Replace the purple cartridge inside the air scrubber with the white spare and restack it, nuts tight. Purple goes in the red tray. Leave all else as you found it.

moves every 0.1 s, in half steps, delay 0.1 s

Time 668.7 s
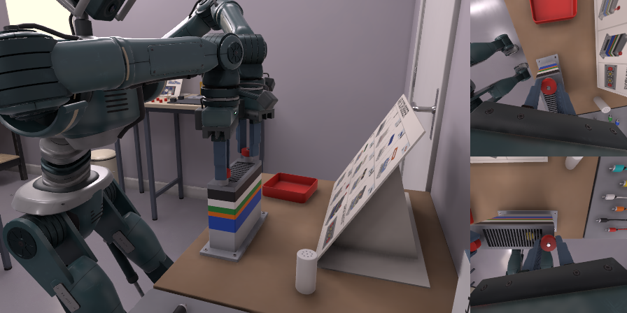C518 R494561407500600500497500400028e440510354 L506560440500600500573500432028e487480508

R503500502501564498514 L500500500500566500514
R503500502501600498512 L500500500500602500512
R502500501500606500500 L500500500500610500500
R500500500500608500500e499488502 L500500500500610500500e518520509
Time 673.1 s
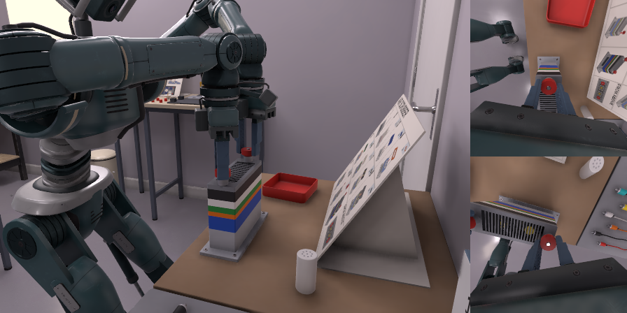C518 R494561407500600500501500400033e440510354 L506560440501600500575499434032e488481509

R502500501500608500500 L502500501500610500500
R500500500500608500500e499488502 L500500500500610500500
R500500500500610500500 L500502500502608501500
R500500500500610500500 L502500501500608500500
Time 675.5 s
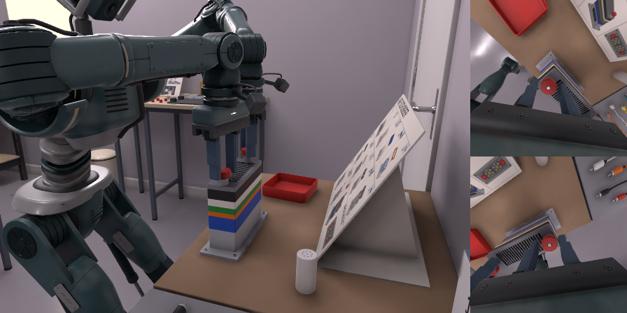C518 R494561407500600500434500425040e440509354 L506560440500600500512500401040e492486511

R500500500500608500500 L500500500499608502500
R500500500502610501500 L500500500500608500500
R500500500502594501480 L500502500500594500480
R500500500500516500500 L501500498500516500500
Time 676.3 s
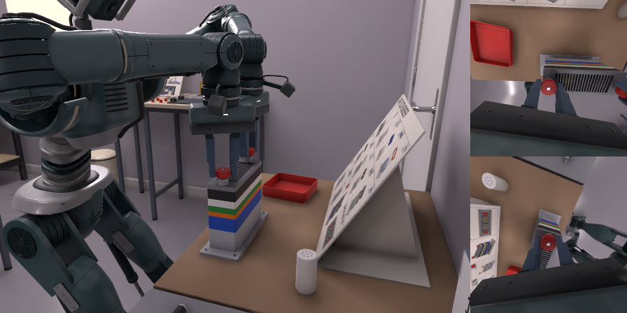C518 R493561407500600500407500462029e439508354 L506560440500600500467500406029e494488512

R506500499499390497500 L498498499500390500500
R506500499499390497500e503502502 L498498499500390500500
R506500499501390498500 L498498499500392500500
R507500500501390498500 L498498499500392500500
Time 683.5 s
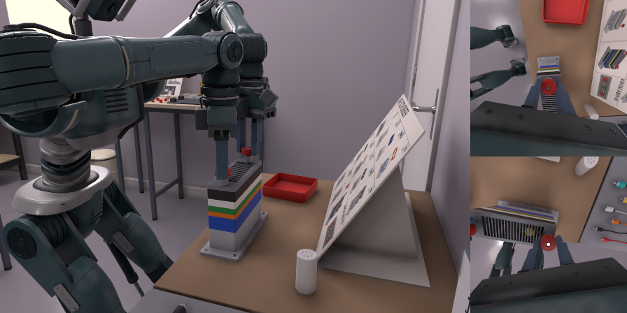C518 R493561407499600500513500401029e440510354 L506560440500600500583500444029e488481509

R506498502501600498511 L498500499500602500511
R502502501501608498500 L500500500500610500500
R500502500500608500500e496488500 L500500500500610500500
R500500500500608500500 L502500501500608500500
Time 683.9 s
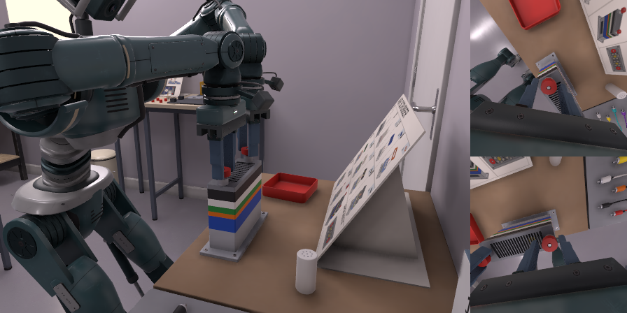C518 R494561407500600500442500418040e440508354 L506560440500600500522500402040e492486511

R500498500500608500500 L500500500499608502500
R500500500502608501500 L498500499499608502500
R500500500502610501500 L500500500500608500500
R500500500500594500480e497490501 L500500500500594500480
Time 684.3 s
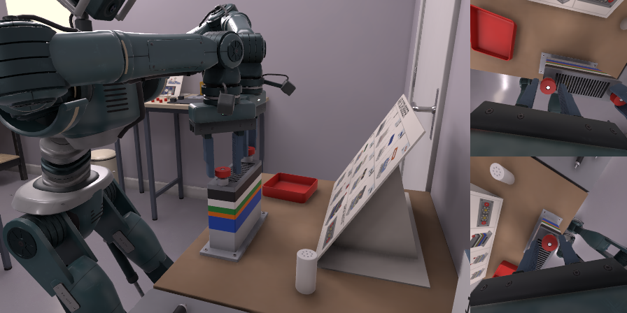C518 R494560407500600500403501477040e439507354 L506560440500600500452500413040e495490513

R500500500500516500500 L500500500500516500500
R500500500500434500500 L500500500500432500500e489482495
R501500498498398499500 L498500499500396500500
R504500498498390499500e501506498 L498500499500390500500
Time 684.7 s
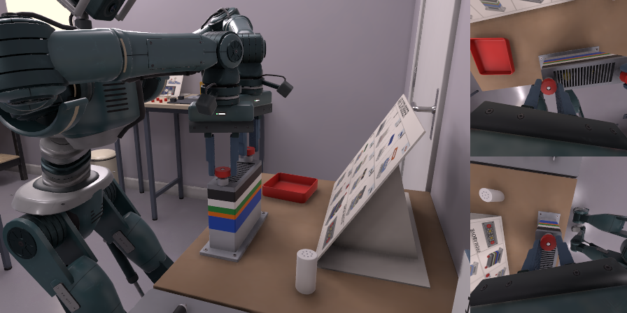C518 R494560407500600501400500492029e439507354 L506560440500600500440500420028e495491513

R504500498501388498500 L498500499500390500500
R506500499501388498500 L498500499500392500500
R506500499499390497500e503502502 L498500499500392500500
R506500499499390497500 L498500499500392500500
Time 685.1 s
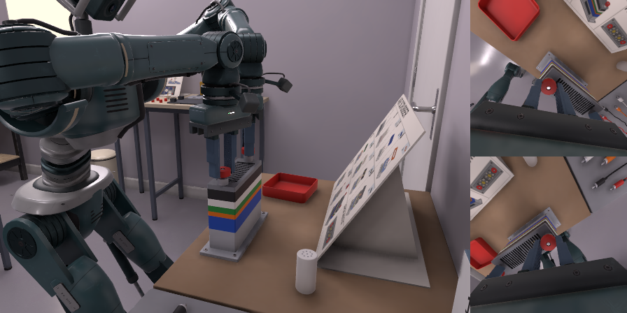C518 R493560407499600500439500421028e439509354 L506560440500600500519500402028e492486511

R507500500499390497500 L498500499500392500500
R506500502502406497506 L498500499500406500507
R506500502502482497500 L498500499500484500500
R506500502501564498515 L498500499500566500514
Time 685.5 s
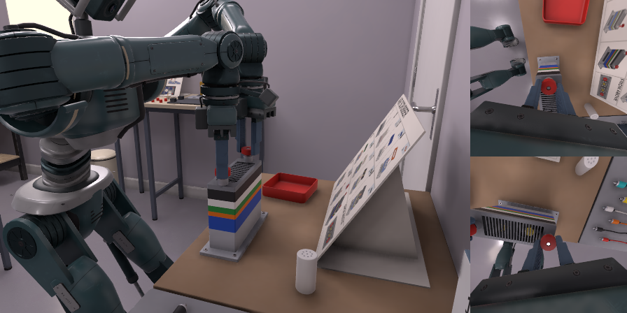C518 R493560407499600500513500401028e440510354 L506560440500600500583500445028e488481509

R506500502501600498511e499488502 L498500499500602500512e515518510
R502500501500608500500 L502500501500610500500
R500500500500608500500 L500500500500610500500
R500500500500608500500 L500500500500608500500
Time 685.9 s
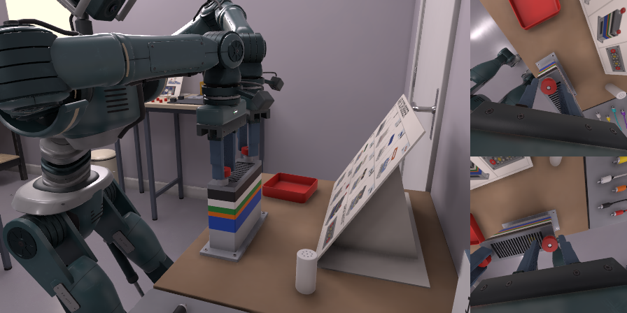C518 R494560407500600500451501413040e440508354 L506560440500600500532500405040e491485511

R500500500500608500500 L500500500499608502500
R498500499500608500500e497490501 L500500500499608502500
R500500500502608501500 L502500501500608500500
R500500500502594501480 L500502500500594500480
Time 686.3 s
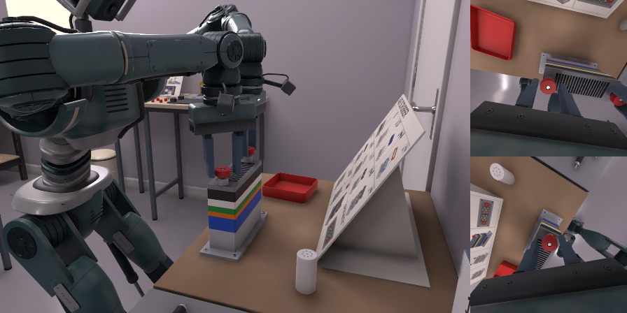C518 R494560407501600500403501478040e439507354 L506559440500600499452499412040e495491513

R500500500499516502500 L500502500500516500500
R500500500500434500500e502498501 L500500500500432500500e489480495
R500500500501398498500 L498498499500398500500
R503500499499390497500 L498498499500392500500
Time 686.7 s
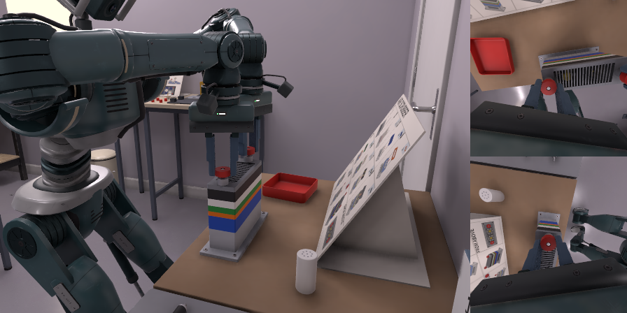C518 R494560407500600500402500482027e439507354 L506560440500600500449500414027e495490513

R503500499499390497500 L498498499501390498500
R504500500501390498500 L498498499501390498500
R504500500501390498500e502502501 L498498499501392498500
R504500500501390498504 L498498499500392500500
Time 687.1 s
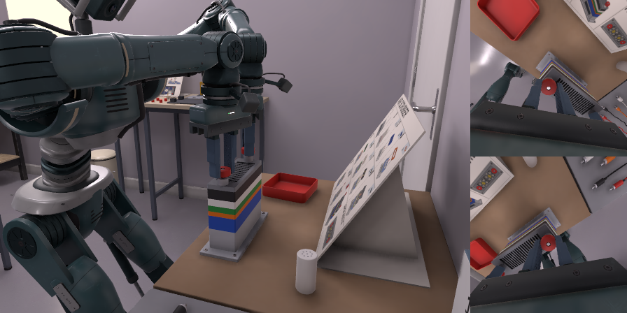C518 R493560407499600500439500421027e440509354 L506560440500600499520499402027e492486512

R504500500501390498500 L498498499500392500500e475470484
R506500502501404498508 L498498499500408500508
R506500502501482498500 L498498499500484500500
R506500502501566498514 L498498499502566501515
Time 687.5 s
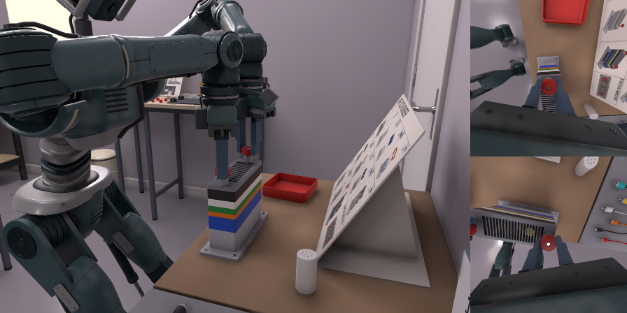C518 R493560407499600499513499401027e440510354 L506560440500600499583499444027e488480509

R506500502501602498513 L498498499502604501513
R500500500501608498500e496490500 L502502501500610500500
R500500500501608498500 L500502500499608502500
R500500500500608500500 L500500500500608500500
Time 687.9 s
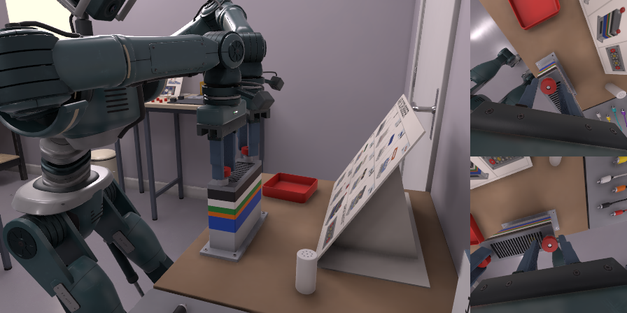C518 R494560407500600500451500413040e440509354 L506559440500600500532500405040e491485511

R500500500501608503500 L502500501500608500500
R500500500502608501500e498486503 L500500500500608500500
R500500500500608500500 L500500500500608500500
R499500502500602500500 L500500500500602500500
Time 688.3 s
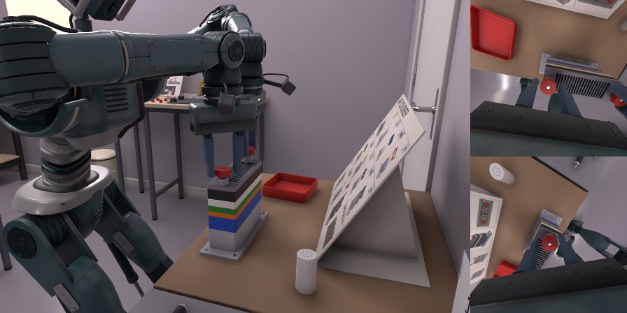C518 R494560407500600501403501478040e439507354 L506559440500600500452500412040e495491513

R500500500500562500500 L500502500500562500500
R500500500500520500500 L500502500500520500500e500498500
L500500500
hold
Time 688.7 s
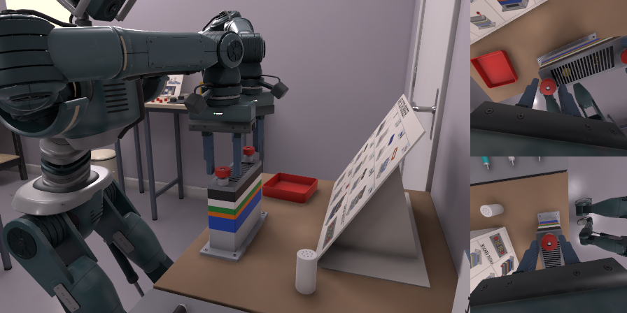C518 R494560407501600500403501526040e439506354 L506560440501600500416500445040e497493514

R500500500500492500480 L500500500500492500480
R500500500500454500500 L500500500500454500500
R500500500500412500500 L500500500500412500500
R501500498500396500500 L498500499500394500500
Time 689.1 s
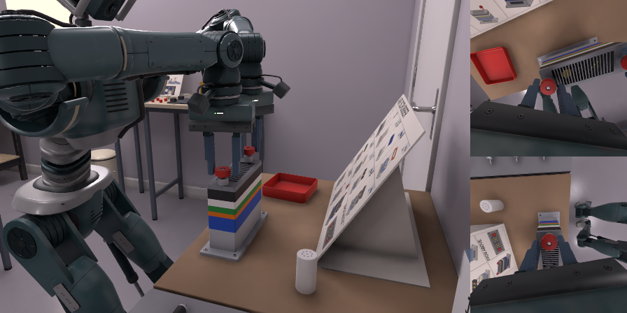C518 R494560408500600501400500501029e439507354 L506560440501600500432500426029e496491513

R503500495498392499500 L498500499500392500500
R505500496499390497500e500504500 L498500499500392500500e482472491
R507500497499390497492 L498500499500392500491
R507500497499392497500 L498500499500392500500
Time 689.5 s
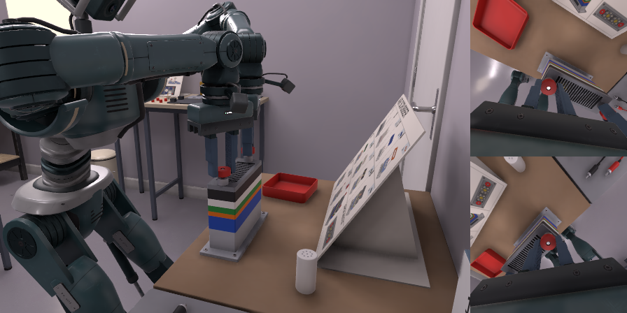C518 R493560407500600500432500427028e439508354 L506560440500600500509500400028e492486511

R508500498499392497500 L498498499500390500500
R507500500501390498500e502502501 L498498499500390500500
R506500502501406498508 L498498499500408500507
R506500502501484498500 L498500499500486500500
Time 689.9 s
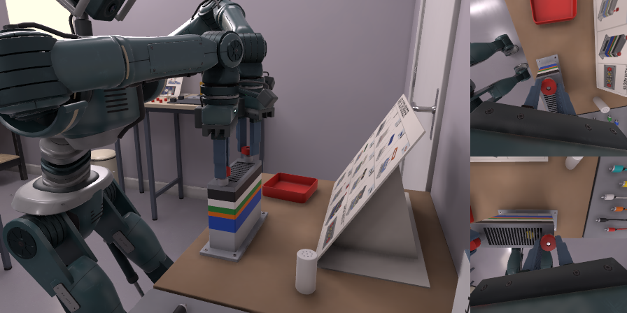C518 R493560407499600500498500400027e440509354 L506560440500600500573500432028e489482510

R506500502501566498515 L498500499500566500514
R506500502499602497513 L498500499499602502511
R502500501501608498500 L500500500499610502500
R500500500501608498500e496490500 L500500500500610500500e516520508
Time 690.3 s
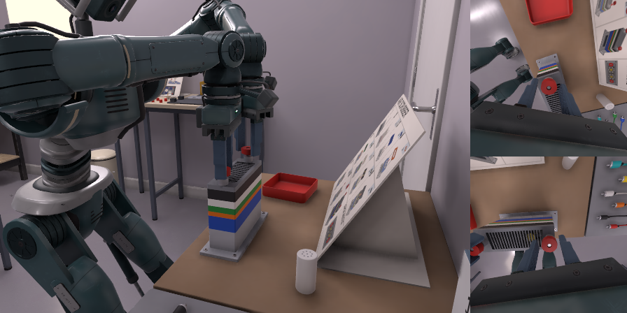C518 R494560407500600500461500408040e440509354 L506560440500600500542500409039e492486511

R498500499500608500500 L500500500500608500500
R499500502502608501500 L500500500500608500500
R500500500502608501500 L500500500500608500500
R500500500499610502500e499488502 L500500500500608500500
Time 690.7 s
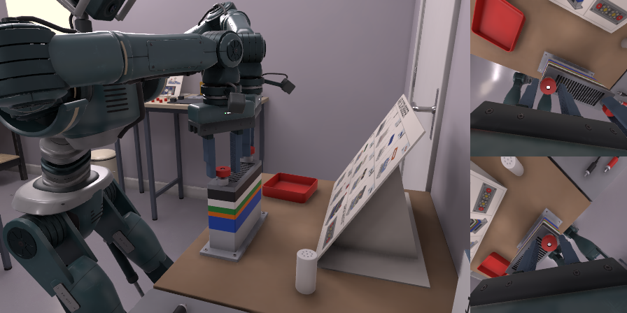C518 R494560407501600501405501467040e439508354 L506559440500600500461500408039e495491513

R500500500499594502480 L500500500500594500481
R500500500500516500500 L500500500500516500500
R500500500500434500500 L500500500500432500500
R502500497501398498500 L498500499500398500500e485474493
